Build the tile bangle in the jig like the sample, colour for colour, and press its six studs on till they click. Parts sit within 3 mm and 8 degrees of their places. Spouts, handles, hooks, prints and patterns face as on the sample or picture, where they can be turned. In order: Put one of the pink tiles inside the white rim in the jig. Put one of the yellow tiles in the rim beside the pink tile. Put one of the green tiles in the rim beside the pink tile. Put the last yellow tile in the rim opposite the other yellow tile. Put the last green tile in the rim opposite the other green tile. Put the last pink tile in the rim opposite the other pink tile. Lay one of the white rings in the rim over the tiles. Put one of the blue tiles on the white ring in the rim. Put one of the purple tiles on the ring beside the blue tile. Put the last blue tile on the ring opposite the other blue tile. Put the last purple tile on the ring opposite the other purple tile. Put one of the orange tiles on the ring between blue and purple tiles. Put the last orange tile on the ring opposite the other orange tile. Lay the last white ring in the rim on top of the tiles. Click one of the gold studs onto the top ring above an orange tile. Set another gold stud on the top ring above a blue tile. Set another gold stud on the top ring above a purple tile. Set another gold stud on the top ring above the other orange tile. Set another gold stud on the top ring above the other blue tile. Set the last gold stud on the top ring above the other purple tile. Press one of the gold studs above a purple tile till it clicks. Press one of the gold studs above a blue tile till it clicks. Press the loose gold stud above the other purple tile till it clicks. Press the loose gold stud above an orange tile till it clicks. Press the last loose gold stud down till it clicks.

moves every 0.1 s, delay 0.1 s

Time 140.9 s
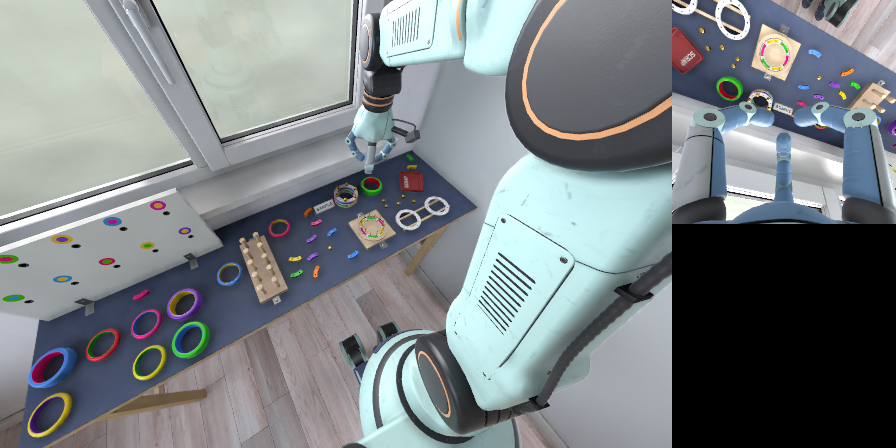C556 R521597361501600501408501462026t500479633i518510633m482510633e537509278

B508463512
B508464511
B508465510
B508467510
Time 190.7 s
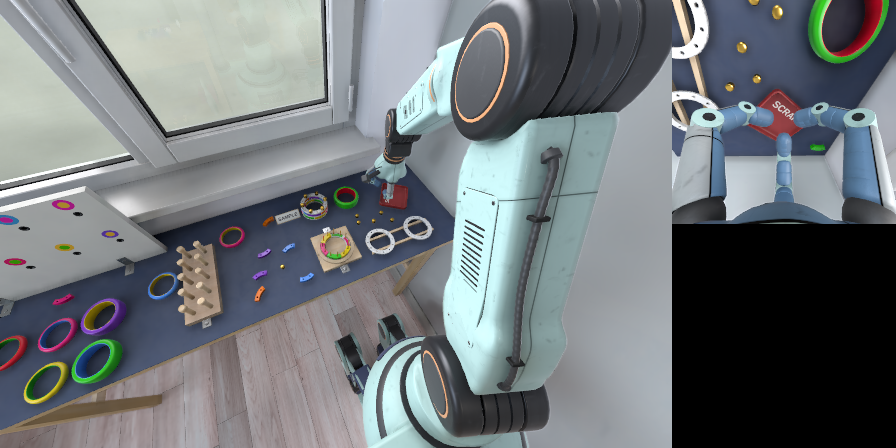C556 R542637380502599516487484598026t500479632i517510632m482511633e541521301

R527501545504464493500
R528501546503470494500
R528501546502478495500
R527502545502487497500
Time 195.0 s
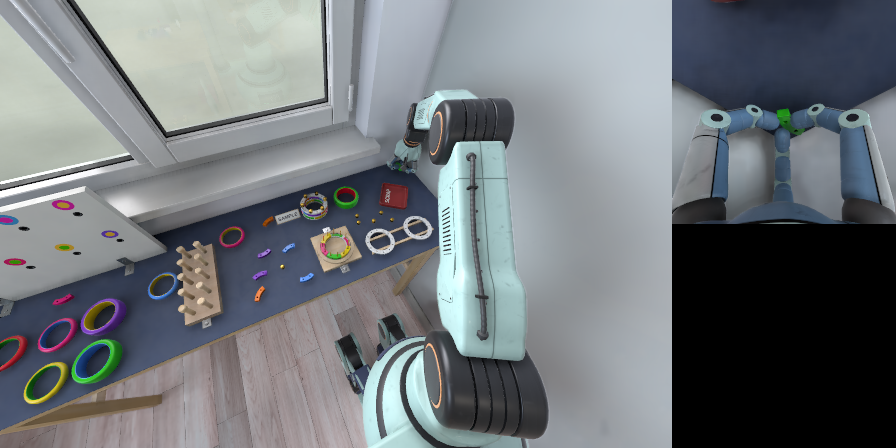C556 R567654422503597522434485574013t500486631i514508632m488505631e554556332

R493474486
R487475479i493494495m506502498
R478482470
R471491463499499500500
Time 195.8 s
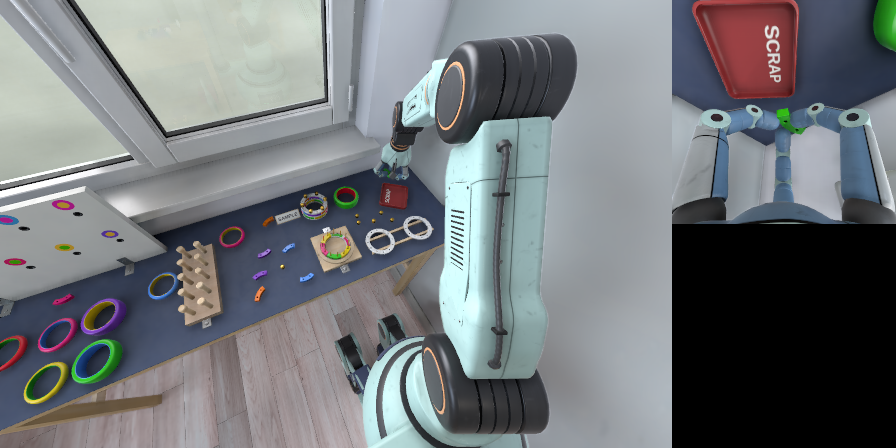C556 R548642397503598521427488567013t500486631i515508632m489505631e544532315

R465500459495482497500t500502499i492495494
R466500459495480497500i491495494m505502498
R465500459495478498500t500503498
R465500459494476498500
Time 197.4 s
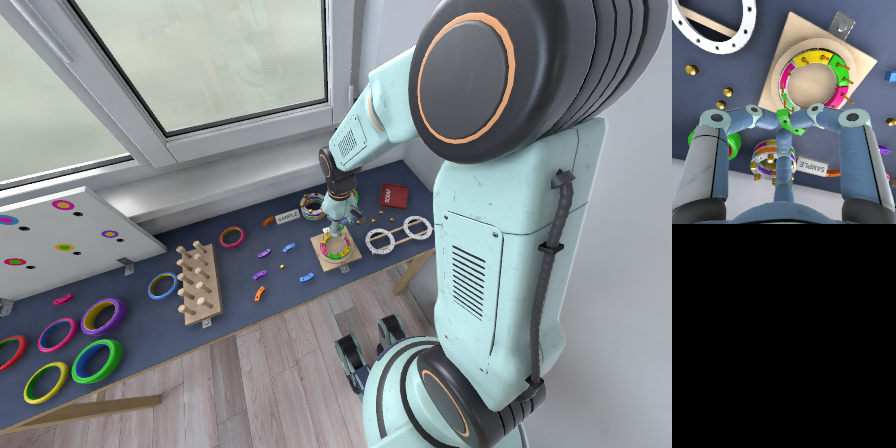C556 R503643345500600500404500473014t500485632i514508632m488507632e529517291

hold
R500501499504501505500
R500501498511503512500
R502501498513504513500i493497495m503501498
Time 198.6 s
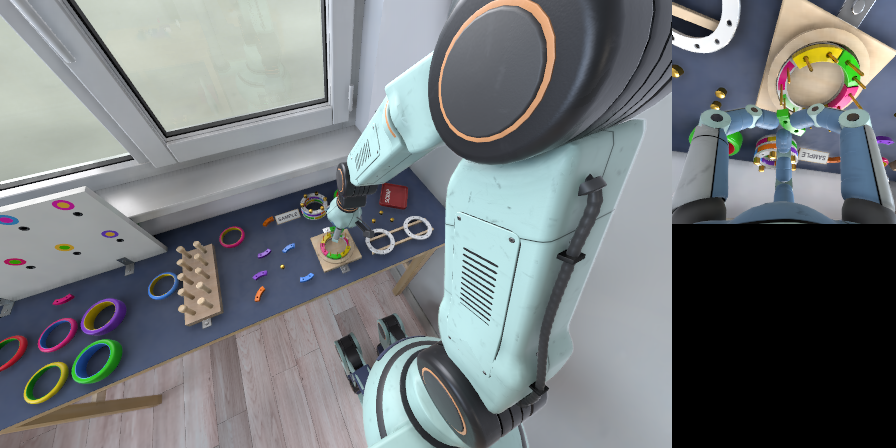C556 R503647344486598514403490476014t500485632i514508632m488507632e532515289

R500505499
R500505499
R500506500
R500506500
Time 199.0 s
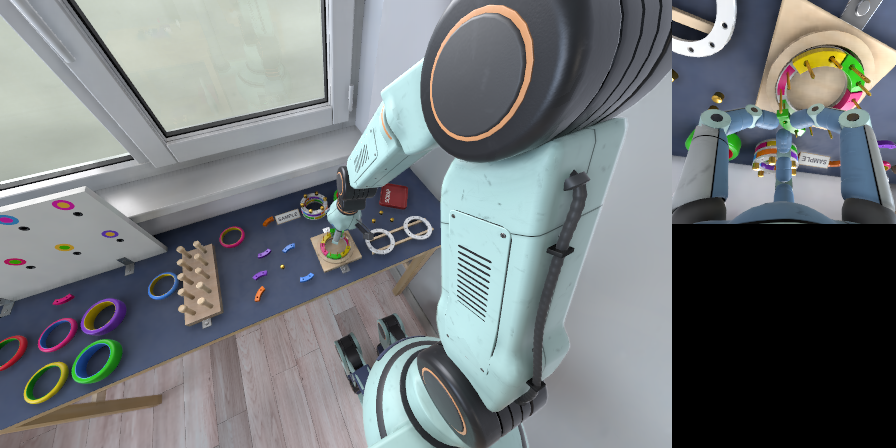C556 R503650344486598514403490476014t500485632i514508632m488507632e531516290

R500505500
R500505500
R500506500
R500506500
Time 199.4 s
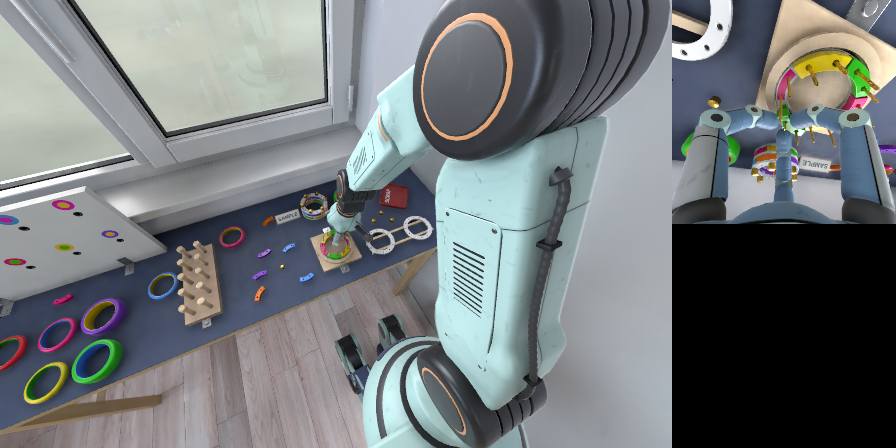C556 R503652344486598514403490476014t500485632i514508632m488507632e530517292

R500505500
R500504499
hold
R500500500
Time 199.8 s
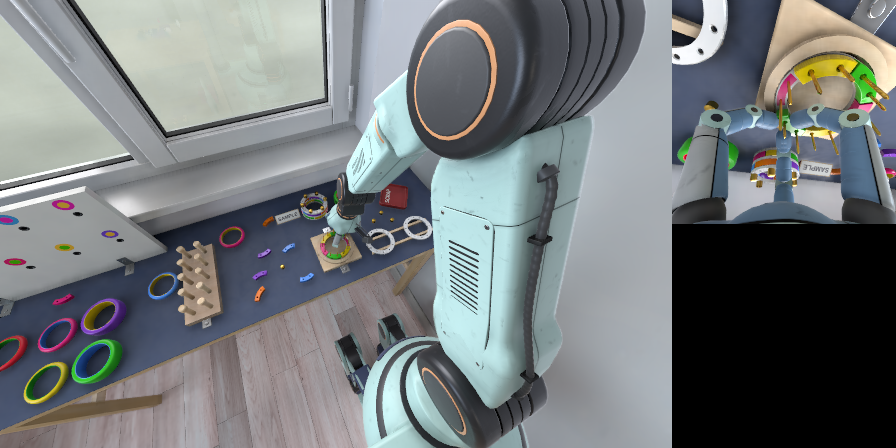C556 R503654344486598514403490476014t500485632i514508632m488507632e529518294

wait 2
Rt500501500i496498498m502500500
R500499500t500500499i499500500m501500500
Rt500498500i502501500m498501500
R500498500t500495500i504502500m496502500
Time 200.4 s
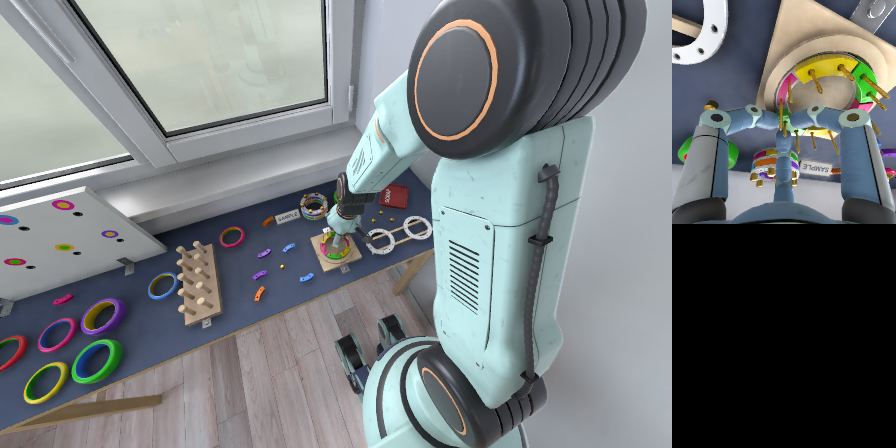C556 R503654344486598514403490476014t500485632i514508632m488507632e530518294

R500493500m496503500
R500486500t500496500i502501500m496503500
R500479500m497502500
R499472500498500498500
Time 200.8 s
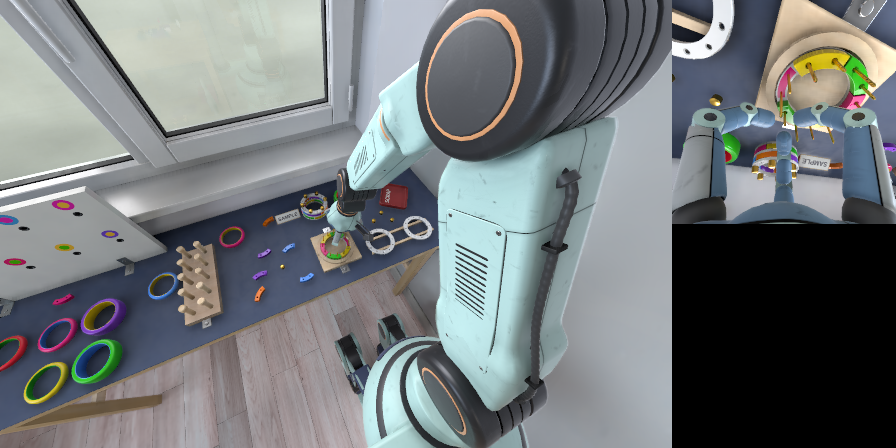C556 R503649344486598514403490476024t500480632i518510632m484510632e531517291

R498468501494500494500
R499468501491500491500t500500501i500501501
R500475501491500491500
R500484501493500493500
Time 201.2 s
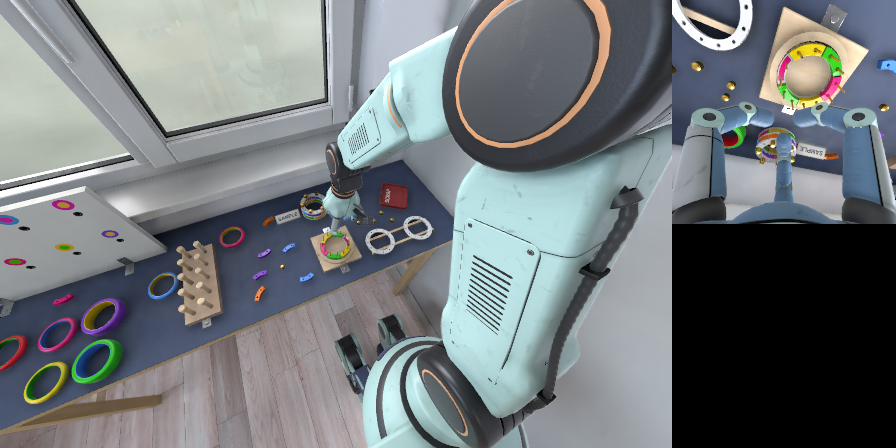C556 R503636344495600505403497477025t500479632i518510632m482510632e533513285

R499492501
hold
hold
hold
B500502500
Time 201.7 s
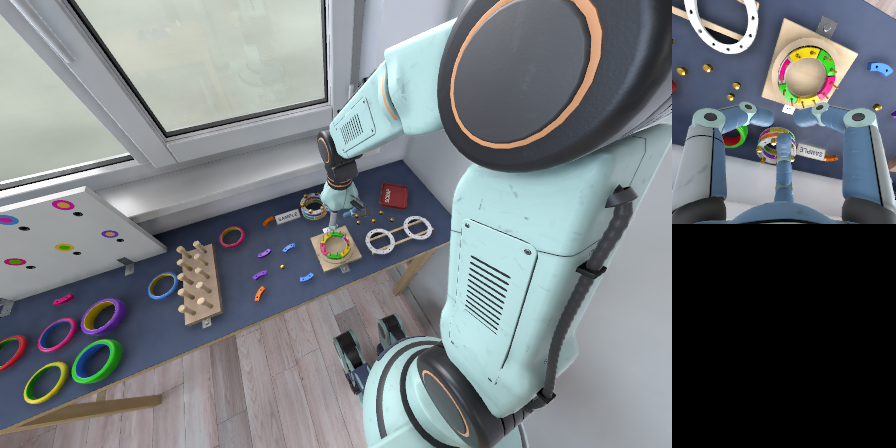C556 R502633344500600500403500477026t500479633i518511633m482510632e532513285

B500505500
B500509500
B500513500
B500516500
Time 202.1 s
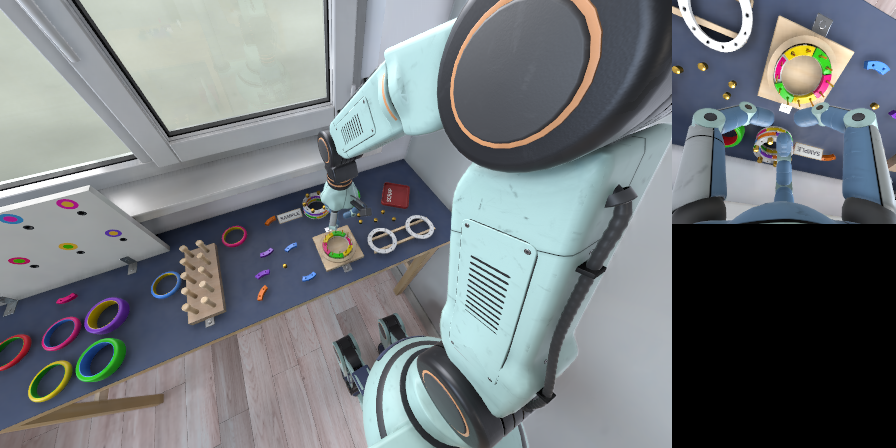C556 R502633344500600500403500477026t500479633i518511633m482510632e532513285

B500520500
B499523500
B499526500
B500528500
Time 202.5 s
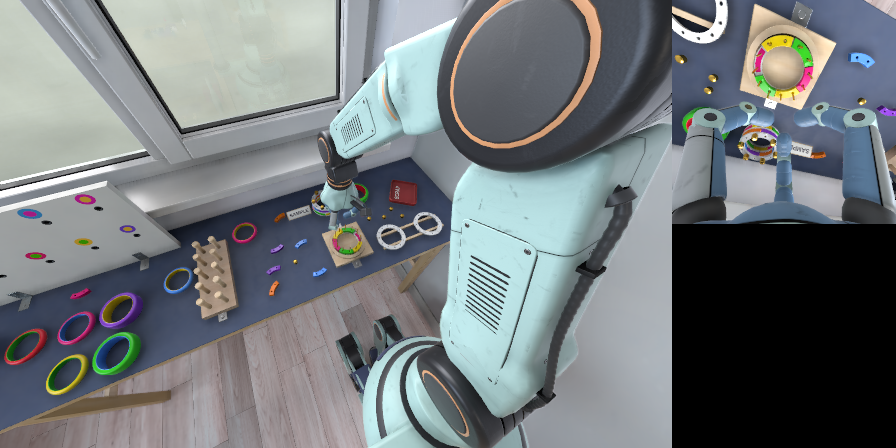C556 R502633344500600500403500477026t500479633i518511633m482510632e533514286

B500530500
B500532500
B499535500
B499536500
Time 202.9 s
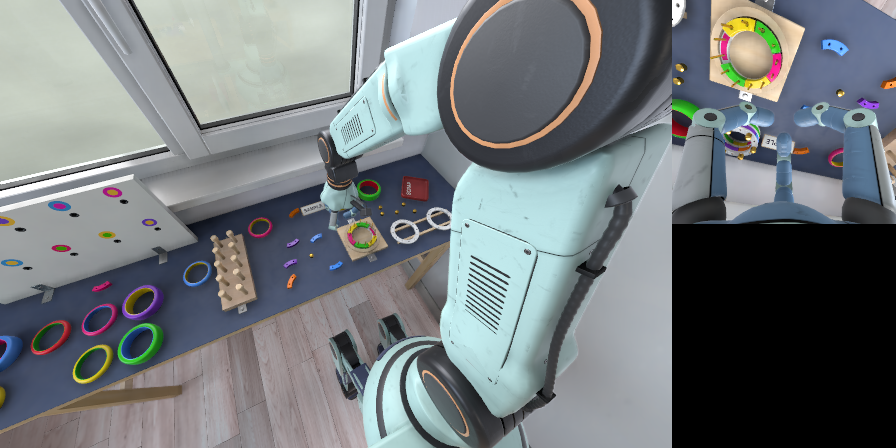C556 R502633344500600500403500477026t500479633i518511633m482510632e534513286

B500537500
B500538500
B500538500
B499539500
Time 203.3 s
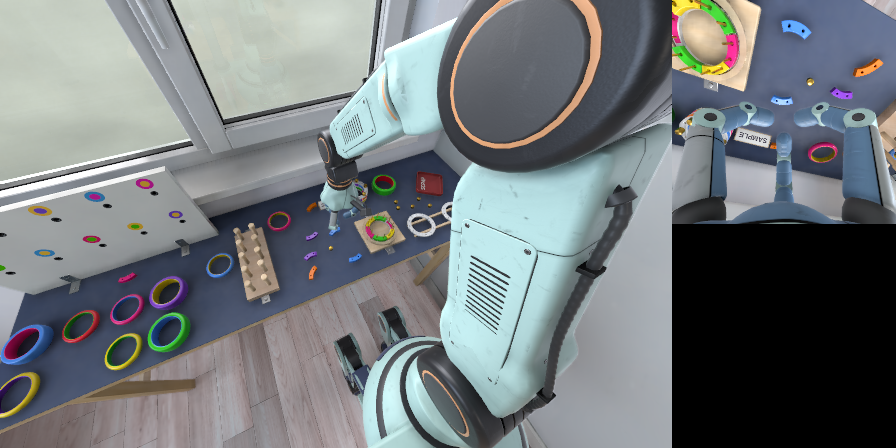C556 R502633344500600500403500477026t500479633i518511633m482510632e534513286

B499538501
B499537501
B500536500
B500535500
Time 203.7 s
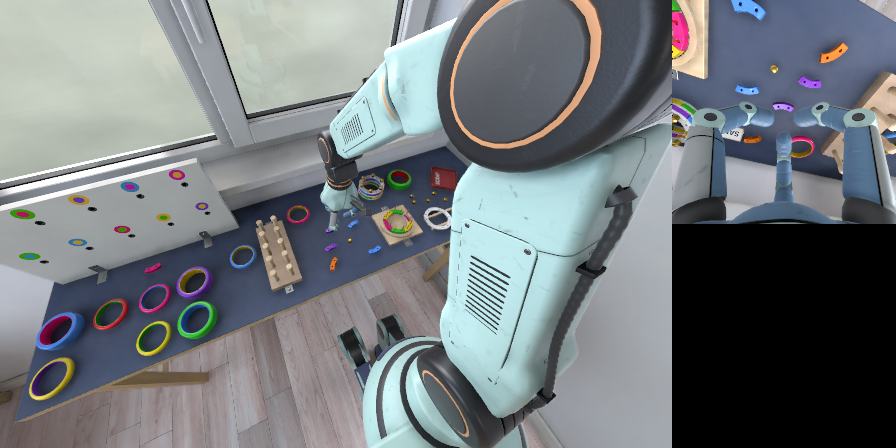C556 R502633344500600500403500477026t500479633i518511633m482510632e534513286

B500534500
B500532500
B499529500
B499527500
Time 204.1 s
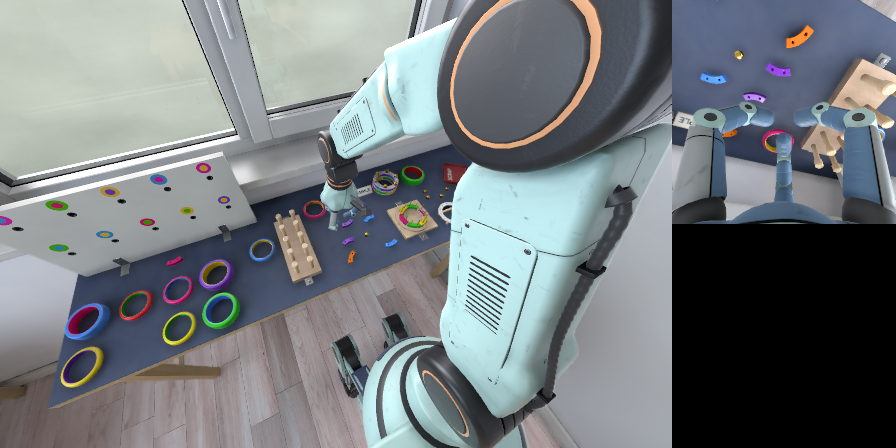C556 R503633344500600500403500477026t500479633i518511633m482510632e534513286

B500524500
B500521500
B500517500
B500514500
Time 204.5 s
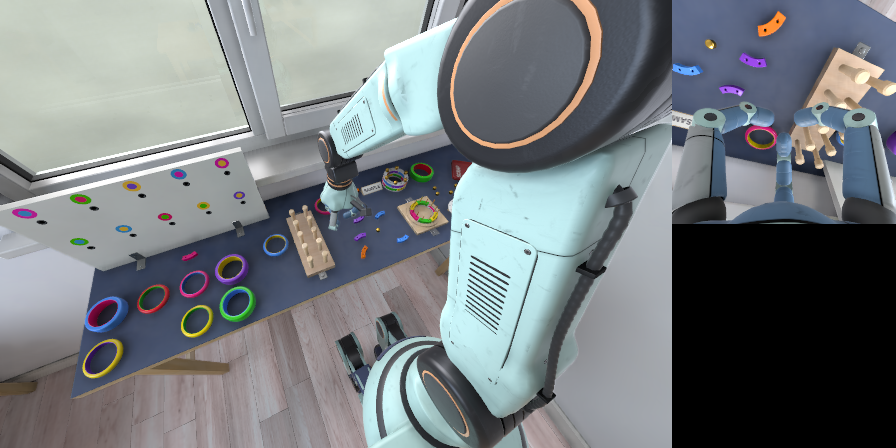C556 R503633344500600500403500477026t500479633i518511633m482510632e533513286

B500511500
B500508500
hold
hold
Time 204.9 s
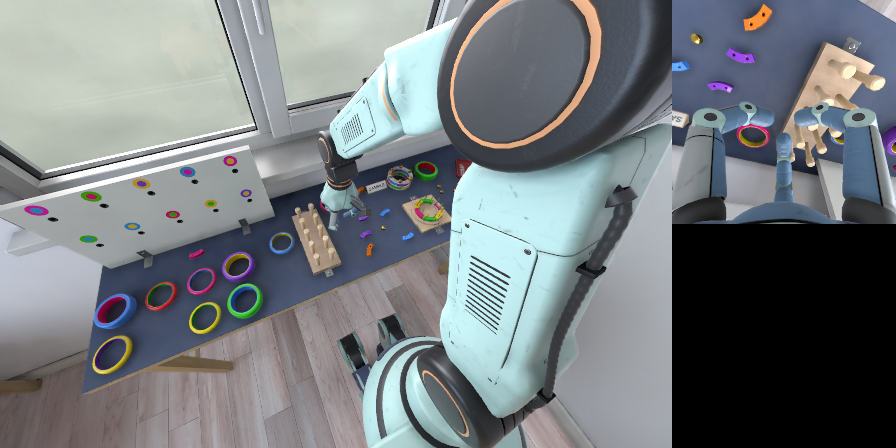C556 R503633344500600500403500477026t500479633i518511633m482510632e532513285

hold
hold
hold
R492501498500499500500
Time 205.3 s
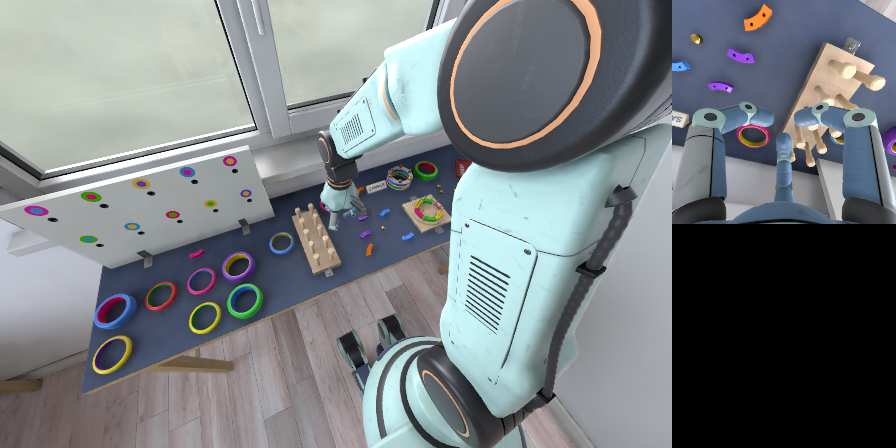C556 R502633344500600500403500477026t500479633i518511633m482510632e532513285

R482501497500497500500
R468502495500494500500
R456503493500492500500
R449503491500491500500
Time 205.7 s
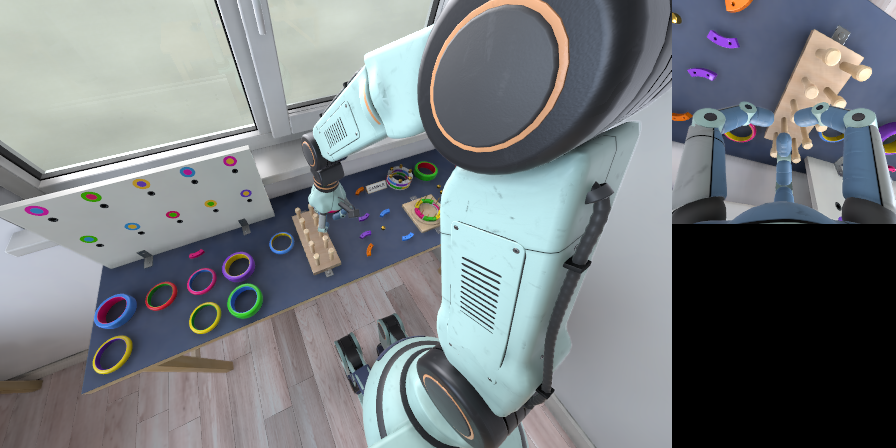C556 R492634343500600500404500471026t500479633i518511633m482510632e529515286

R448503491500490500500
R447504490500490501500
R448504491500491501500
R448503491500491501500
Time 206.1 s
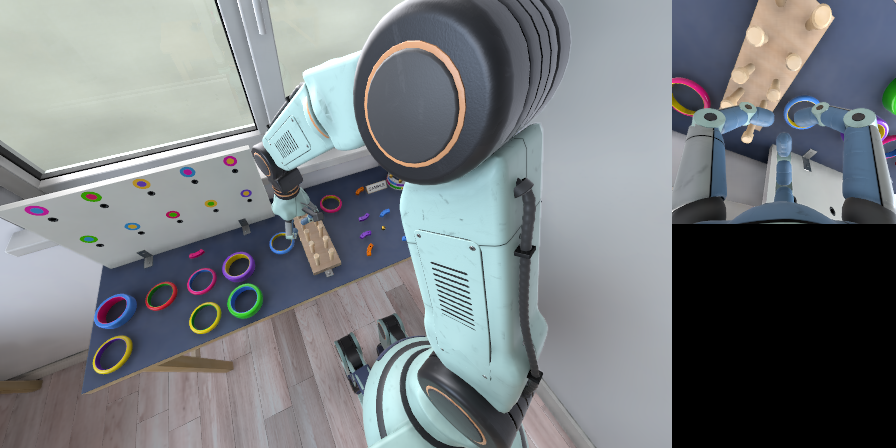C556 R469635339500600501410501457026t500479633i518511633m482510632e519519289

R448503491500491501500
R447504491500490500500
R447504491500490500500
R448504491500491501500
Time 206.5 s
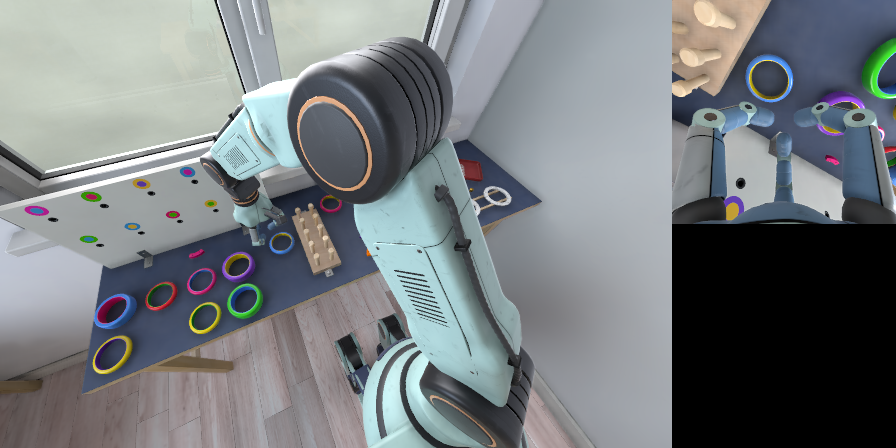C556 R446637335501600501417501445026t500479633i518511633m482510632e506527292

R448503491500491501500
R448504491500491501500
R450507492500491501500
R456510493500492501500
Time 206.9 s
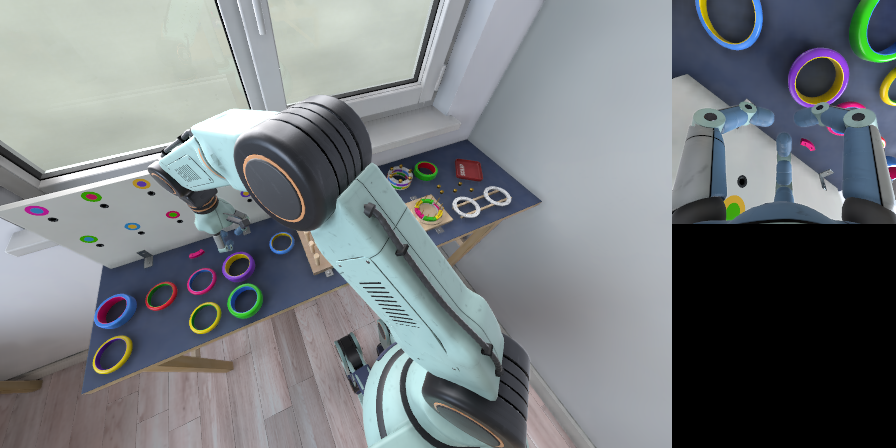C556 R423638331501600501425501434026t500479633i518511633m482510632e493537292

R460514493500493501500
R469519494500494501500
R478522496500496501500
R488520498500498501500
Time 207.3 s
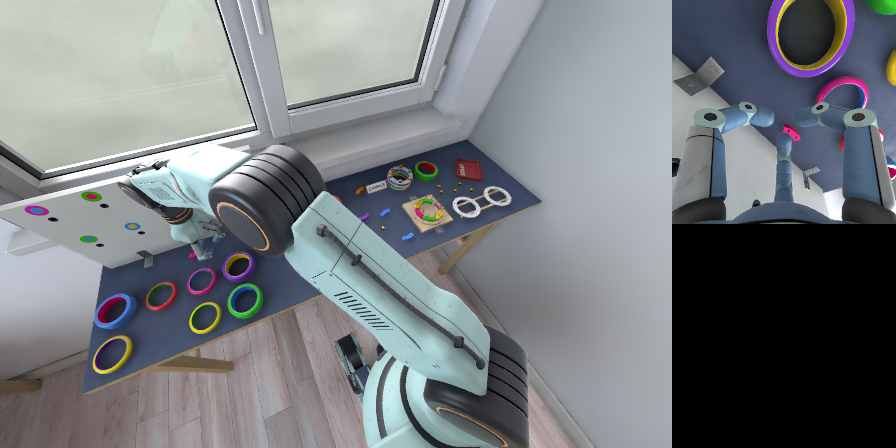C556 R407645329501600500432501427026t500479633i518511633m482510632e481551292

R495515499
R499507500
hold
hold
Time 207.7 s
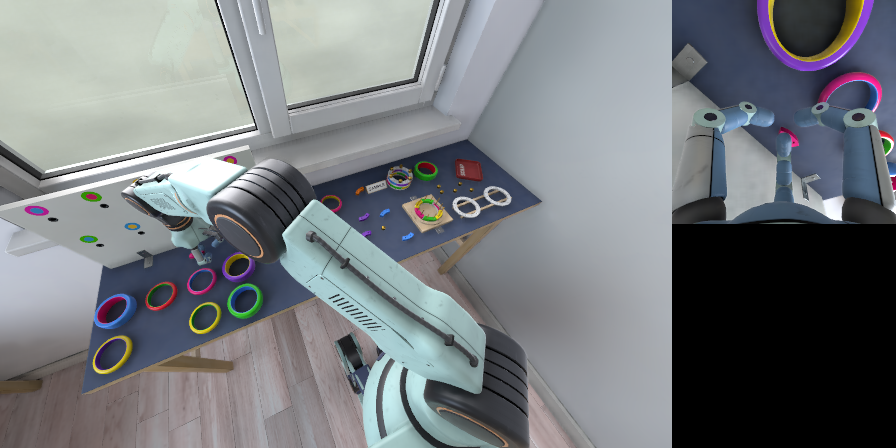C556 R405651328500600500433500426026t500479633i518511633m482510632e478557292

R500500500
Rm506496502
Rm491505505
Rm487508506
Rm487508506
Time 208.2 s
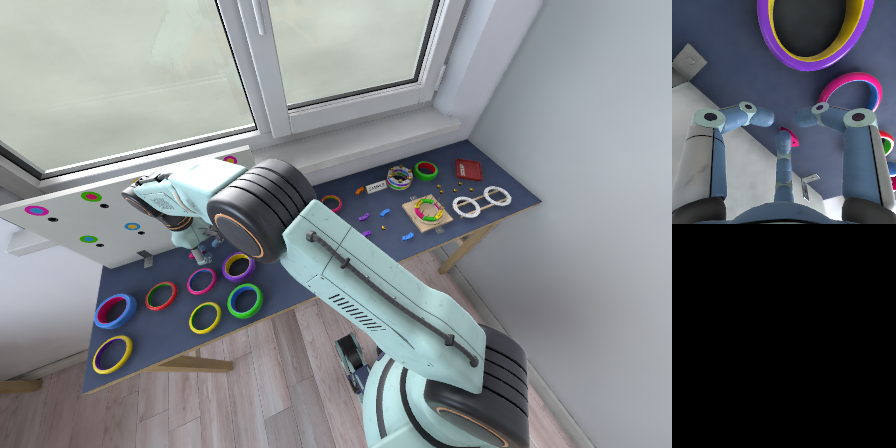C556 R405651328500600500433500426027t500479633i518511633m480511636e478557292

Rm486508504
Rm486508503
Rm486508503
Rm490506502
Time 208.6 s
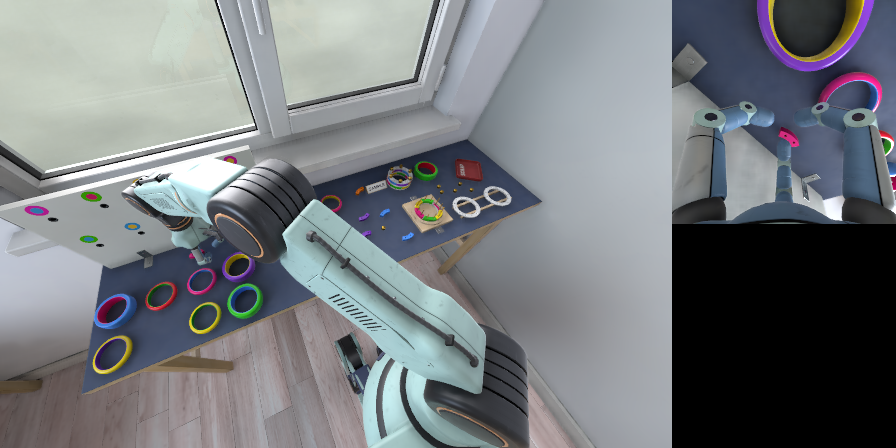C556 R405651328500600500433500426041t500479633i518511633m463521641e478556292

Rm492504502
Rm494504502
Rm494503502
Rm495503502
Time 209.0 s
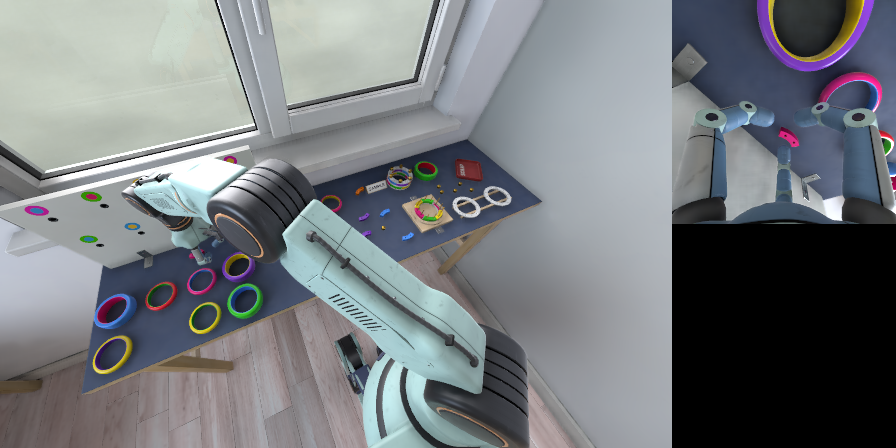C556 R405651328500600500433500426048t500479633i518511633m453527644e478556292

Rm494503501
Rm494503501
Rm494503501
Rm495503501
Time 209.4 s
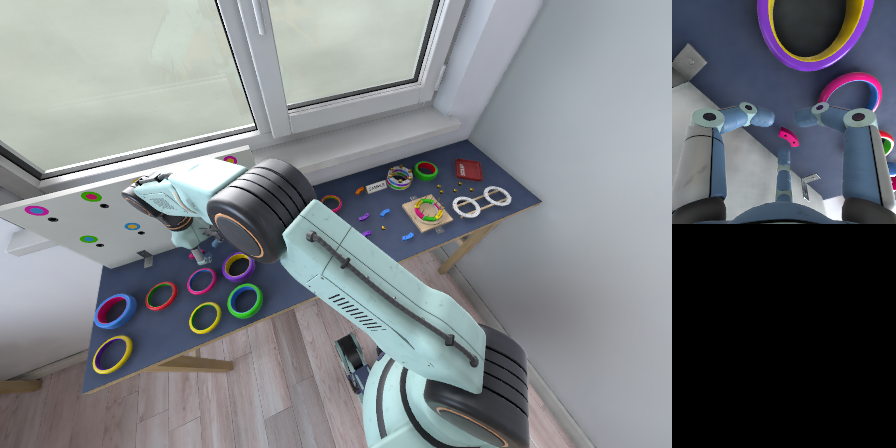C556 R405651328500600500433500426053t500479633i518511633m446531646e478556292

hold
Rm499501500
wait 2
R501505501
R503510502
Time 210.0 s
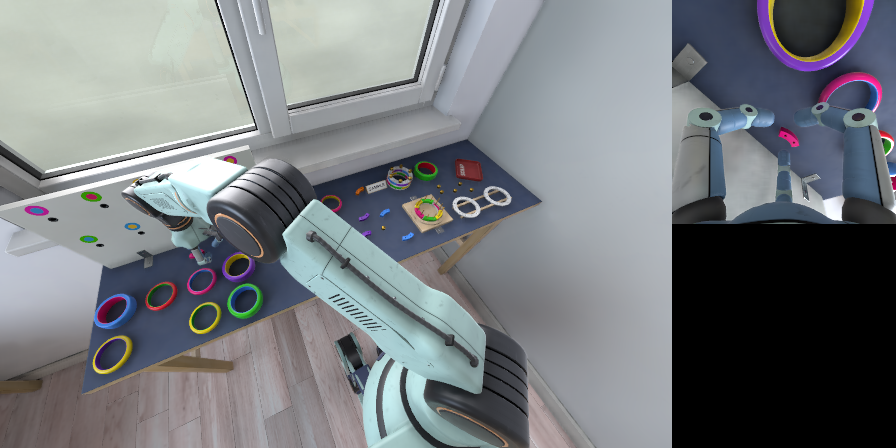C556 R405651328500600500433500426057t500479633i518511633m442533647e478556292

R503511501
R503509498
R505506493
R507501490
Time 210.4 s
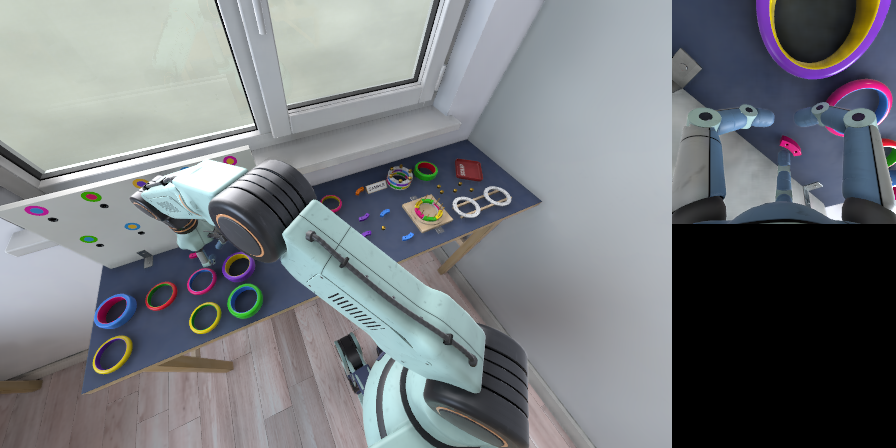C556 R406655328500600500433500426057t500479633i518511633m442533647e478557293

R506496491
R504493494
R502492498
R500491500
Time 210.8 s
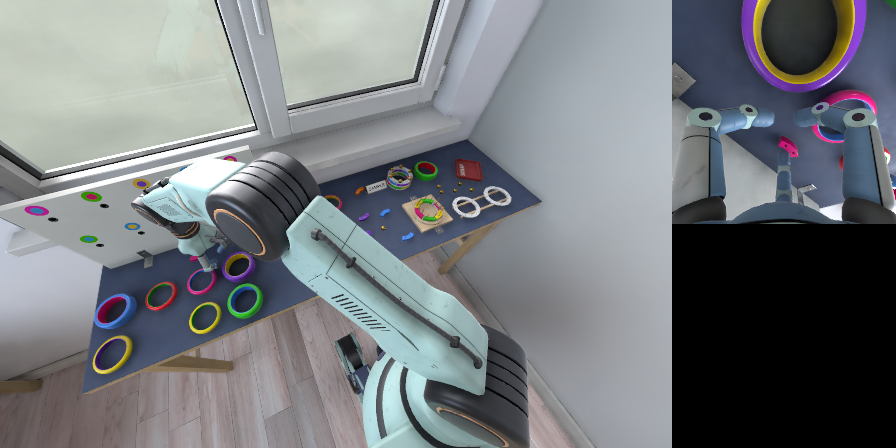C556 R408654325500600500433500426057t500479633i518511633m442533647e479553291

R499493501
hold
hold
hold
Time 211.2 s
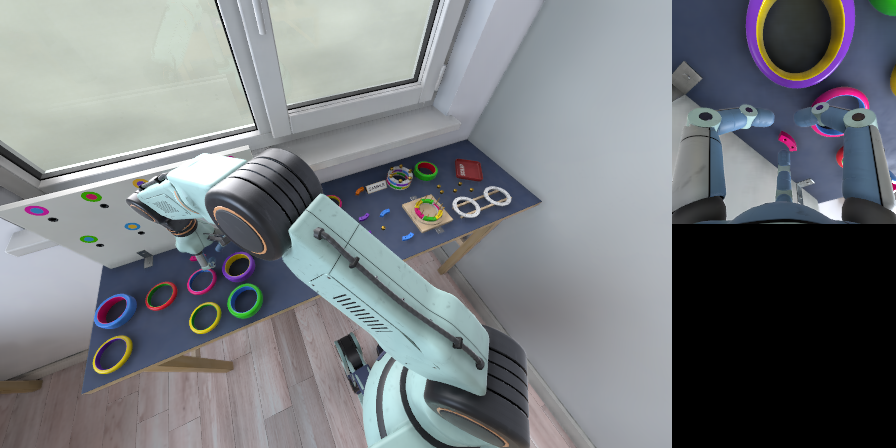C556 R408651325500600500433500426057t500479633i518511633m442533647e480552291

hold
R500498500500498500500t500496500m510494500
R499495500501496500500
R498493500501495500500t500497500m510494500
R498494499501494500500m510494500
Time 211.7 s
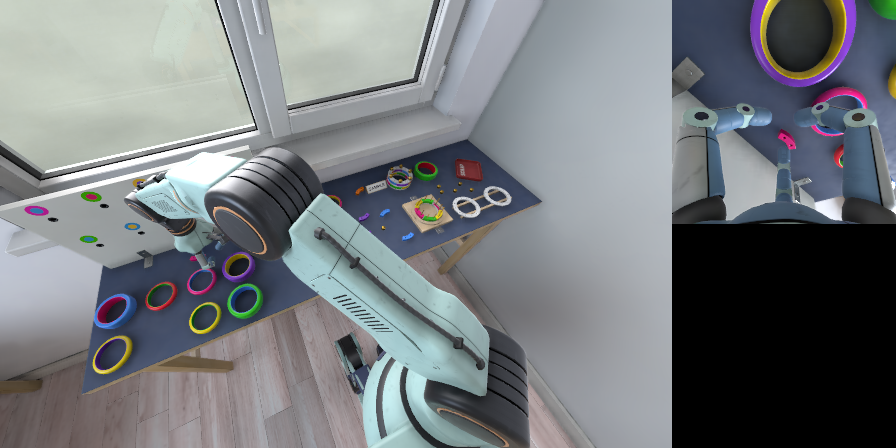C556 R408650325500600501436501423052t500476633i518511633m450529647e480551291

R496495499501491501500m510494500
R495496499502488501500t500494502m510494497
R494496499503486501500t500489504m510494492
R493496498503485501500m511494488
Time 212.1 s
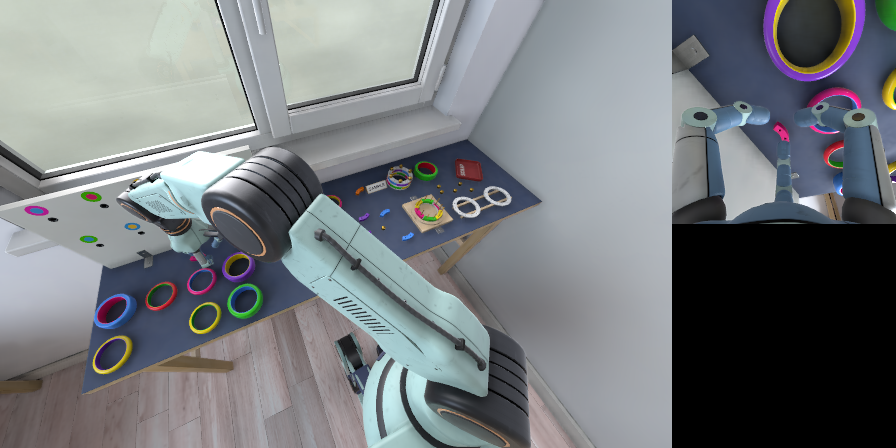C556 R406648325499600503448502415046t500472634i518511633m462522645e480550290

R493497498503484500500m511494489
R493499498504484500500m510494493
R493500498504483500500m509495497
R493499499504483500500t500501500m503498499
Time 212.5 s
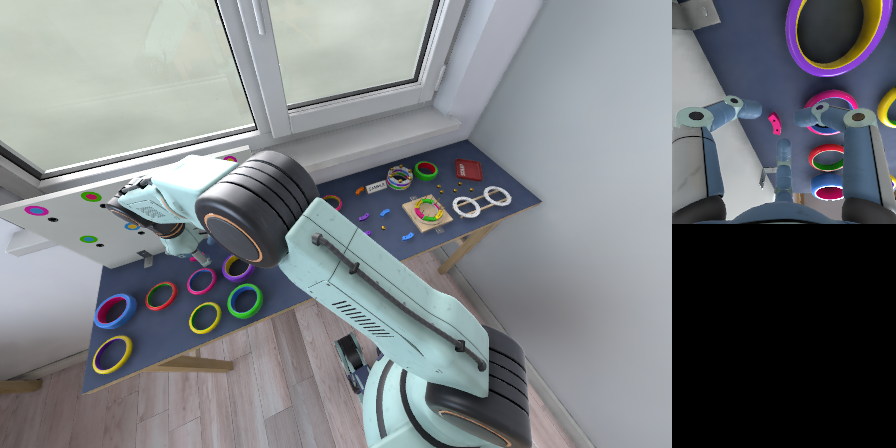C556 R403647324497600508471507405041t500464637i518511633m475514633e479550288

R493500498504483500500t500508495i495496497m505497497
R493501498504483500500t500507496i500500499m504498500
R492501499504483500500i499499499m502499500
R493502499504484499500t500508496i493496495m510494495
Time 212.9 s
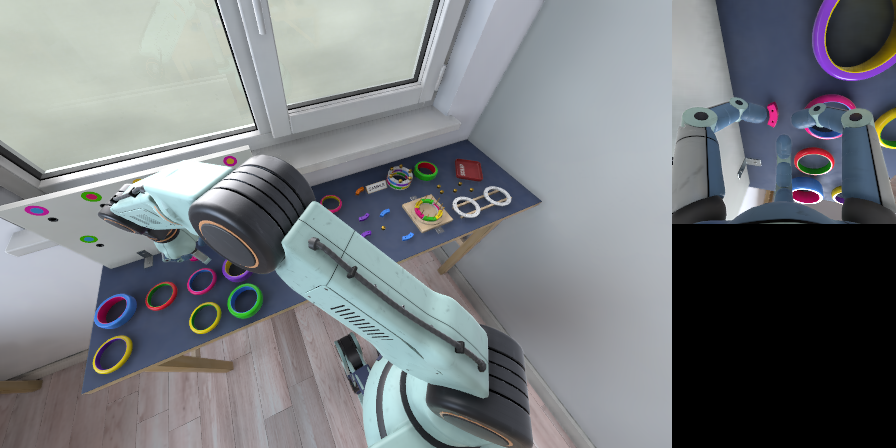C556 R400647323495599513496513401031t500471633i516509631m481511632e478550287

R493503499504485499500t500506500i502501501m501500501
R493504499504485499500t500505501
R494505500504486499500t500502500i501500501m501500501
R494506500503487499500t500502500i503501501m498501501
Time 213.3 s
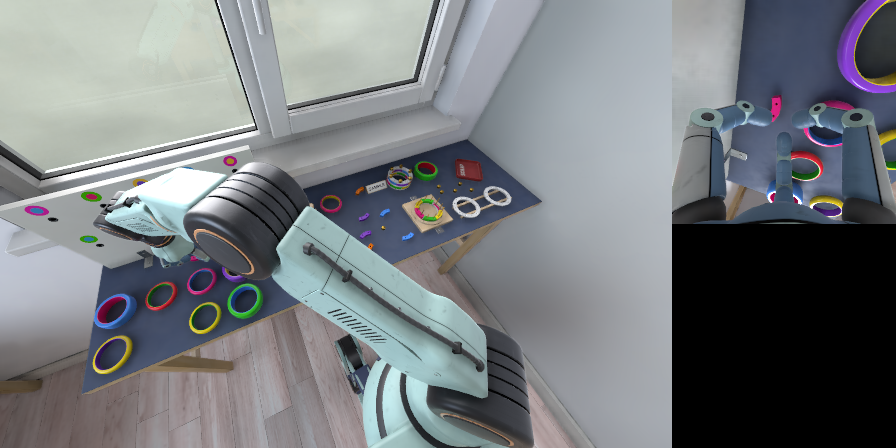C556 R397648323493598517520519404025t500477633i517510632m483510632e476552285

R495507500503489499500
R495507500503491499500
R497506501502493500500i501501501
R498505501
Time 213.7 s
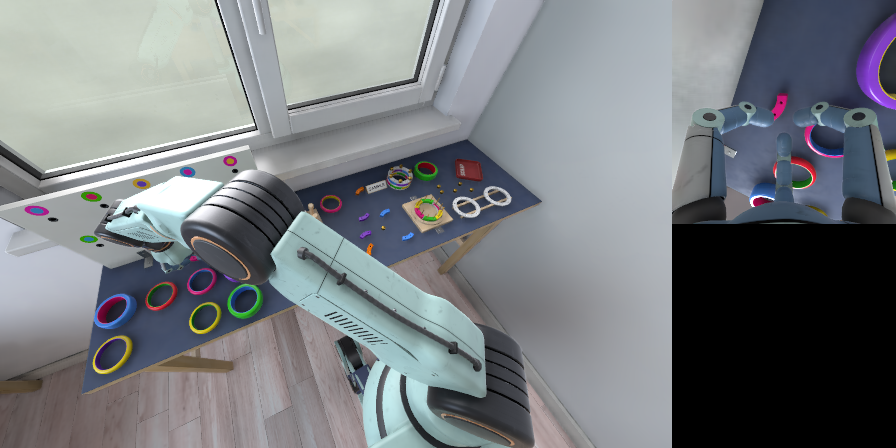C556 R395651323492598521535522409026t500479632i518510632m482511632e475554285

R499505501500499500500
R499505501500499499500
R499504501
hold
